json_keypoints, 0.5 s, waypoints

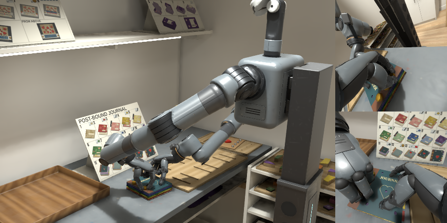R 450 182 46, 9 51 -85, 97 -23 -4, 54, tips 19 -2 123, 28 94 125, 6 44 74, -13 41 65. L 432 270 49, -3 -4 -100, 63 77 -5, 9, tips 20 -35 123, 25 -60 123, 6 -60 124, -13 -41 58. Base. Camera -516 1481 806, 55 -79 -27, -82 -58 3
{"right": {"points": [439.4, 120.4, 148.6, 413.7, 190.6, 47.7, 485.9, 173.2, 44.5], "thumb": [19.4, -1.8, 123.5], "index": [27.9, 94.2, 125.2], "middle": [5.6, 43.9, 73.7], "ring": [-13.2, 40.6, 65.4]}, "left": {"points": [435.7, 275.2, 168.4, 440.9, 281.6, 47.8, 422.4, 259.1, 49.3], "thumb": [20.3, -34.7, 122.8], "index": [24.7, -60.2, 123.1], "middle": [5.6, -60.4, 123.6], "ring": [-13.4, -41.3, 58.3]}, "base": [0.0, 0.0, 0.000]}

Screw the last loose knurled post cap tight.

{"right": {"points": [440.4, 120.8, 140.9, 415.5, 189.8, 39.3, 485.8, 172.7, 36.3], "thumb": [16.5, -0.6, 123.5], "index": [27.5, 92.9, 125.3], "middle": [5.6, 43.9, 73.8], "ring": [-13.2, 40.6, 65.5]}, "left": {"points": [437.4, 274.0, 164.2, 444.3, 280.9, 43.5, 418.7, 260.2, 45.3], "thumb": [19.4, -32.3, 122.4], "index": [24.8, -62.5, 123.2], "middle": [5.6, -63.1, 123.4], "ring": [-13.4, -40.3, 59.3]}}
